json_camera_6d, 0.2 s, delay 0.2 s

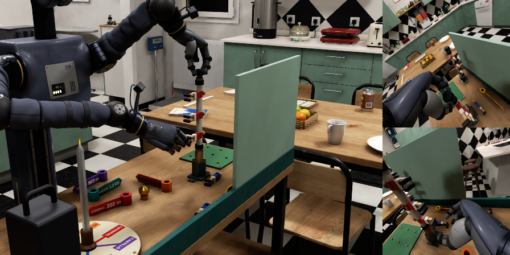R -33 43 1354, 45 39 81, 82 17 -54, 25, tips 15 19 124, 15 74 125, 6 44 74, -10 40 66, -21 39 60. L 23 -171 1363, 10 97 21, -71 22 -67, 22, tips 14 -29 123, 24 -67 125, 6 -66 125, -10 -40 64, -21 -39 58. Base. Camera 600, 0 -95 -30
{"right": {"position": [-0.033, 0.043, 1.354], "rotation": [0.350, -0.904, 0.244, 0.823, 0.173, -0.541], "gripper": 0.025, "thumb": [0.015, 0.019, 0.124], "index": [0.015, 0.074, 0.125], "middle": [0.006, 0.044, 0.074], "ring": [-0.010, 0.040, 0.066], "little": [-0.021, 0.039, 0.060]}, "left": {"position": [0.023, -0.171, 1.363], "rotation": [0.701, 0.076, -0.709, -0.706, 0.218, -0.674], "gripper": 0.022, "thumb": [0.014, -0.029, 0.123], "index": [0.024, -0.067, 0.125], "middle": [0.006, -0.066, 0.125], "ring": [-0.010, -0.040, 0.064], "little": [-0.021, -0.039, 0.058]}, "base": [0.000, 0.000, 0.000]}

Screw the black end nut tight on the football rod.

{"right": {"position": [-0.033, 0.043, 1.355], "rotation": [0.350, -0.904, 0.245, 0.823, 0.172, -0.541], "gripper": 0.025, "thumb": [0.015, 0.019, 0.125], "index": [0.015, 0.075, 0.126], "middle": [0.007, 0.043, 0.074], "ring": [-0.010, 0.040, 0.066], "little": [-0.021, 0.039, 0.060]}, "left": {"position": [0.023, -0.172, 1.366], "rotation": [0.083, 0.164, -0.983, -0.996, 0.024, -0.080], "gripper": 0.007, "thumb": [0.017, -0.047, 0.118], "index": [0.022, -0.057, 0.123], "middle": [0.006, -0.057, 0.122], "ring": [-0.010, -0.040, 0.060], "little": [-0.021, -0.039, 0.054]}, "base": [0.000, 0.000, 0.000]}
